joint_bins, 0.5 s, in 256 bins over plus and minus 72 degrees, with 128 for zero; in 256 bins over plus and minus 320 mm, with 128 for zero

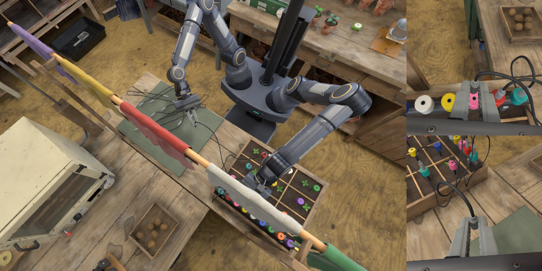R joints 12 18 17 98 26 42 102, 528 -109 238, 38 66 -64, 87 -50 0, 11. L joints 15 32 16 86 139 -17 11, 682 247 181, 75 -13 -65, -17 -98 0, 11. Torso joints 510. Base. Camera 786 183 1018, -27 -26 -92, -60 80 -5

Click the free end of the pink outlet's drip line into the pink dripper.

128 128 128 128 128 128 128 0 124 132 121 130 124 134 134 0 128 128 128 128
